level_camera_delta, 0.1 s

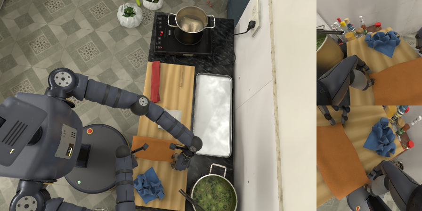R -131 1219 111, -16 87 47, 30 50 -81, 8, tips 15 31 124, 15 63 125, 7 44 74, -10 40 65, -22 39 59. L 89 1222 80, -36 91 20, 7 -18 98, 7, tips 15 -31 125, 15 -62 126, 7 -43 74, -10 -40 66, -22 -40 59. Base. Camera 2007, 1 95 31, 100 -1 0

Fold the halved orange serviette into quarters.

R501500493499496499500t500500500i500500500m500500501r500500500l500500500 L499500492493499500499t500500500i500500500m500501500r500500500l500500500 B500500500
